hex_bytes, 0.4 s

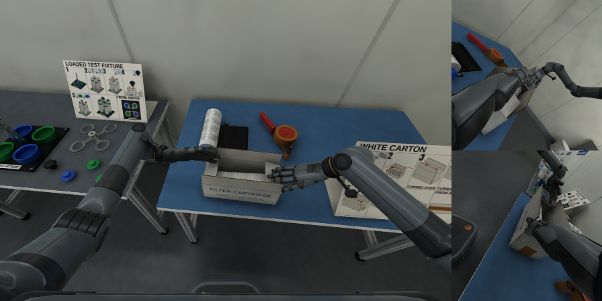R 262 630 322, 3 100 -2, -96 3 28, 29, tips 58 103 74, 33 143 96, 6 156 98, -22 144 97. L -104 554 349, 57 7 -82, -81 -8 -57, 28, tips 58 -103 74, 33 -143 96, 6 -153 102, -22 -142 99. Base. Head 0 52. Camera 1517, 0 78 62, 100 0 0

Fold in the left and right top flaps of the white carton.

80080D814800800800B738058007FF8008008008007EC81C8008008009F76B49187E5829825B4B8008008008008008008008008008007E67F3800800800800800
